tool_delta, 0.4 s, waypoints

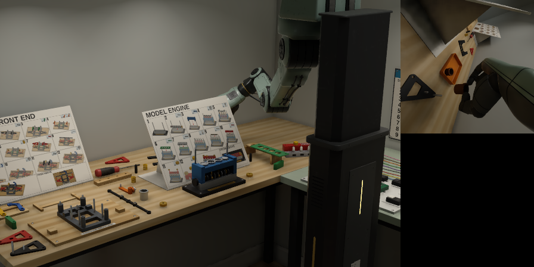R 83 711 2543, -35 81 47, -82 -2 -57, 13, tips 22 33 129, 24 78 131, 8 53 78, -14 51 70. Base. Camera 1648, 0 29 96, 100 0 0

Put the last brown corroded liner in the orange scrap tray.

R503558535500502500487t499502498i501496498m500500501r500500500 B500500500
